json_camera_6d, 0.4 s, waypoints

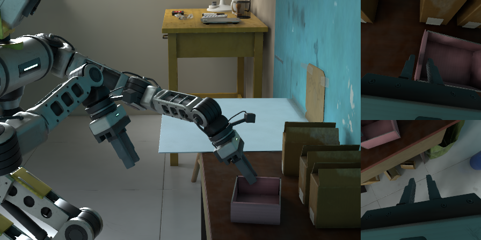R -112 91 1368, 47 87 14, -22 27 -94, 26. L 187 148 1576, 57 81 14, -16 28 -95, 28. Base. Camera 631, -1 -96 -28
{"right": {"position": [-0.112, 0.091, 1.368], "rotation": [0.853, -0.411, -0.322, -0.224, 0.270, -0.937], "gripper": 0.026}, "left": {"position": [0.187, 0.148, 1.576], "rotation": [0.804, -0.520, -0.289, -0.162, 0.277, -0.947], "gripper": 0.028}, "base": [0.000, 0.000, 0.000]}

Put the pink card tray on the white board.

{"right": {"position": [-0.112, 0.092, 1.368], "rotation": [0.853, -0.411, -0.322, -0.224, 0.270, -0.937], "gripper": 0.026}, "left": {"position": [0.205, 0.174, 1.580], "rotation": [0.805, -0.518, -0.289, -0.164, 0.275, -0.948], "gripper": 0.028}, "base": [0.000, 0.000, 0.000]}
